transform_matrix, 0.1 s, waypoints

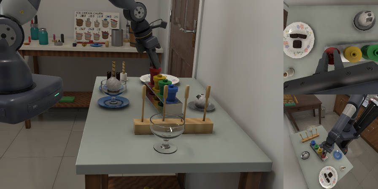R 462 359 136, 33 29 -90, 66 -75 0, 17. Camera 702 -731 395, -25 91 -33, 96 27 4
matrix: 0.673 0.661 0.331 0.462 0.592 -0.750 0.294 0.359 0.443 -0.001 -0.897 0.136; gripper: 0.017

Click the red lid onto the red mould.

matrix: 0.674 0.661 0.331 0.461 0.592 -0.750 0.294 0.358 0.442 -0.002 -0.897 0.119; gripper: 0.012
